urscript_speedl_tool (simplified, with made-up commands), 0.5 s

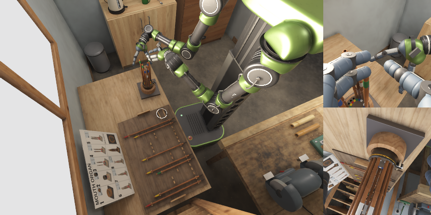R -153 974 871, 1 73 -68, 82 39 43, 126, tips 0 -75 146, 12 74 147, -12 74 147. L -80 787 779, -81 41 42, 46 1 89, 17, tips 0 18 146, 12 -17 146, -12 -15 145. Base. Camera 1911, 0 90 45, 100 0 0

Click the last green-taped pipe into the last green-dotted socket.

right: speedl(in_tool([0.001, 0.000, 0.000, 0.00, 0.00, 0.00]), a=5)
right: rq_move(0)
right: set_thumb([0.000, 0.000, 0.000])
right: set_index([0.000, 0.000, 0.000])
right: set_middle([0.000, 0.000, 0.000])
left: speedl(in_tool([0.014, 0.000, -0.007, 0.00, 0.00, 0.00]), a=5)
left: rq_move(217)
left: set_thumb([0.000, 0.000, 0.000])
left: set_index([0.000, 0.000, 0.000])
left: set_middle([0.000, 0.000, 0.000])
set_base([0.000, 0.000, 0.000])
